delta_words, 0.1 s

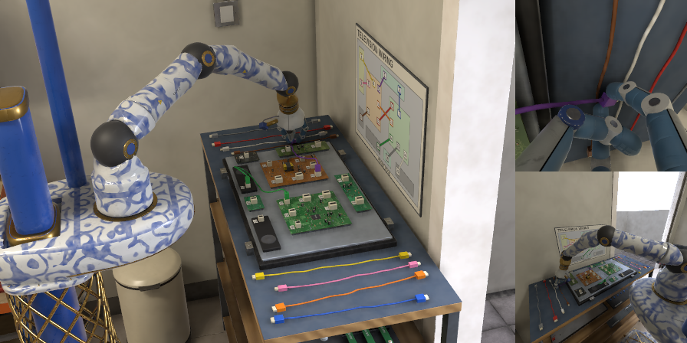R 47 1037 2045, 6 93 36, 16 -36 92, 24, tips 0 28 102, 13 7 148, -15 8 149. Base. Camera 1053, -3 49 87, 100 6 0

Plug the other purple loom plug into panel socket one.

R down 1 tipaway 0 close 16t500500500i488494496m512494496 B500500500
